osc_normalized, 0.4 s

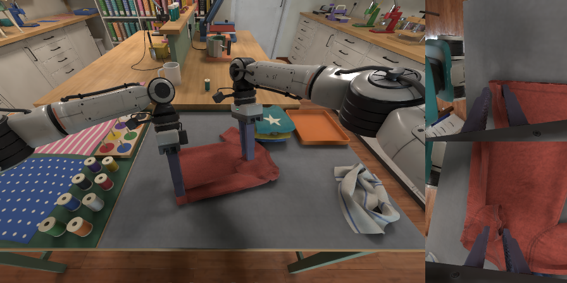R 487 -117 853, -46 -12 -88, 85 22 -47, 28. L 364 91 852, -56 -15 -82, 79 21 -58, 28. Base. Head 0 46. Camera 151 0 1258, 70 0 -72, 0 -100 0

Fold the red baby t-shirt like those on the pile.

[0.023, 0.006, 0.001, 0.014, -0.042, 0.013, 0.57, 0.030, 0.005, 0.006, 0.006, -0.042, -0.001, 0.57, 0.000, 0.000, 0.000, 0.000, 0.000]
